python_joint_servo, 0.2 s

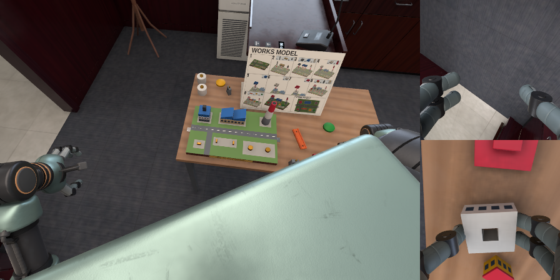R joints -33 60 63 68 -45 -10, 178 -703 39, -4 -16 -99, 97 -24 0, 49, tips 0 -33 145, 12 33 147, -12 33 146. L joints -6 16 139 13 -105 3, 426 264 305, 46 0 -89, -88 16 -45, 66, tips 0 42 145, 12 -41 147, -12 -41 147. Torso joints 888. Base. Camera 110 -27 830, 43 -18 -89, -38 -92 0
right.servo_j([-0.576, 1.051, 1.097, 1.182, -0.789, -0.172])
right.gripper.move(0.049)
right.move_thumb(0.000, -0.033, 0.145)
right.move_index(0.012, 0.033, 0.147)
right.move_middle(-0.012, 0.033, 0.146)
left.servo_j([-0.099, 0.274, 2.426, 0.235, -1.830, 0.050])
left.gripper.move(0.066)
left.move_thumb(0.000, 0.042, 0.145)
left.move_index(0.012, -0.041, 0.147)
left.move_middle(-0.012, -0.041, 0.147)
torso.move(0.888)
base.move(0.000, 0.000, 0.000)

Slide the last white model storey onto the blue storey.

right.servo_j([-0.666, 1.139, 1.295, 1.151, -0.798, -0.072])
right.gripper.move(0.033)
right.move_thumb(0.000, -0.018, 0.142)
right.move_index(0.012, 0.022, 0.144)
right.move_middle(-0.012, 0.022, 0.144)
left.servo_j([-0.098, 0.277, 2.425, 0.238, -1.828, 0.053])
left.move_thumb(0.000, 0.043, 0.145)
left.move_index(0.012, -0.042, 0.147)
left.move_middle(-0.012, -0.040, 0.147)
